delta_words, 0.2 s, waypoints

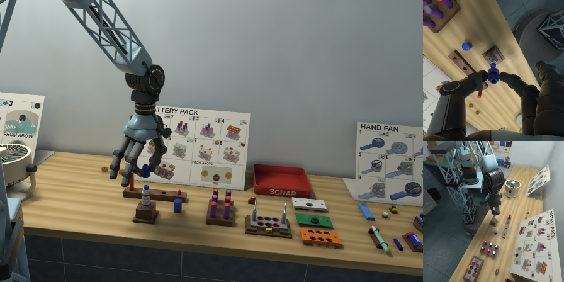R -171 477 1009, 0 100 1, -68 1 -74, 22, tips 0 -24 175, 30 95 176, 0 22 178, -30 94 176. Camera 654, 2 35 94, 100 -6 0

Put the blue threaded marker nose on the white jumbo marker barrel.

R down 1 close 15t500510496i500501500m500484494r500500500
